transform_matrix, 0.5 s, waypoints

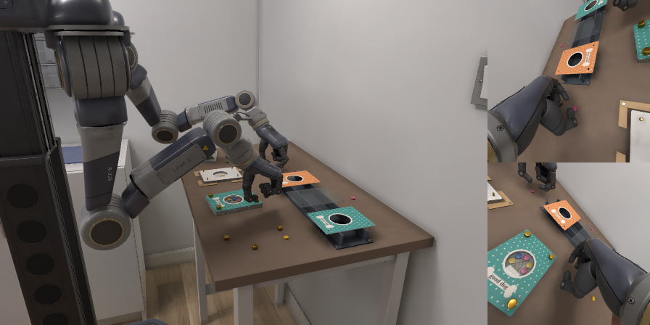R 411 -123 37, 0 0 -100, 96 29 0, 9, tips 17 30 106, 18 64 108, 6 43 74, -10 40 66, -22 39 60. L 535 123 23, 0 0 -100, -65 76 0, 9, tips 18 -30 106, 18 -64 108, 6 -44 75, -9 -40 66, -21 -39 60. Base. Camera 166 -839 416, 25 90 -34, 96 -27 -1
right matrix: -0.291 0.957 0.003 0.411 0.957 0.291 0.004 -0.123 0.003 0.004 -1.000 0.037; gripper: 0.009; thumb: 0.017 0.030 0.106; index: 0.018 0.064 0.108; middle: 0.006 0.043 0.074; ring: -0.010 0.040 0.066; little: -0.022 0.039 0.060
left matrix: -0.764 -0.645 -0.001 0.535 -0.645 0.764 0.000 0.123 0.001 0.001 -1.000 0.023; gripper: 0.009; thumb: 0.018 -0.030 0.106; index: 0.018 -0.064 0.108; middle: 0.006 -0.044 0.075; ring: -0.009 -0.040 0.066; little: -0.021 -0.039 0.060
base: 0.000 0.000 0.000

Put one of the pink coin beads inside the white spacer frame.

right matrix: 0.084 0.996 0.006 0.429 0.996 -0.084 0.002 -0.249 0.002 0.005 -1.000 0.026; thumb: 0.017 0.030 0.107; middle: 0.006 0.044 0.074; little: -0.021 0.039 0.059
